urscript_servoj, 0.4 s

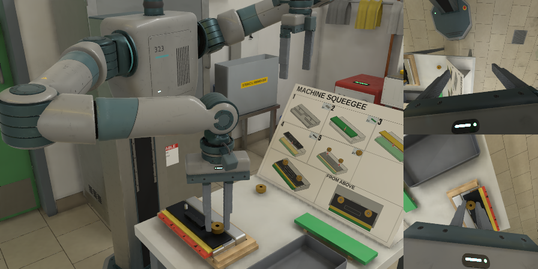R joints 89 54 -94 112 -93 86 101, 557 -298 65, 0 0 -100, -68 -73 0, 29. L joints 118 46 -90 124 -63 96 -101, 452 204 296, 0 0 -100, 0 100 0, 128. Torso joints 725. Base. Camera 1005 -836 579, -62 68 -39, 75 67 -2
servoj([1.5489, 0.9387, -1.6364, 1.9575, -1.6198, 1.4981, 1.7702]) # right
rq_move(198) # right
servoj([2.0573, 0.8059, -1.5770, 2.1587, -1.1005, 1.6671, -1.7656]) # left
rq_move(0) # left
set_torso([0.725])
set_base([0.000, 0.000, 0.0000])

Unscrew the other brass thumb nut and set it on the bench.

servoj([1.5593, 0.9424, -1.6516, 1.9608, -1.6156, 1.4871, 0.7305]) # right
rq_move(255) # right
servoj([2.0596, 0.8066, -1.5813, 2.1607, -1.1007, 1.6638, -1.7655]) # left
set_base([0.000, 0.000, 0.0004])
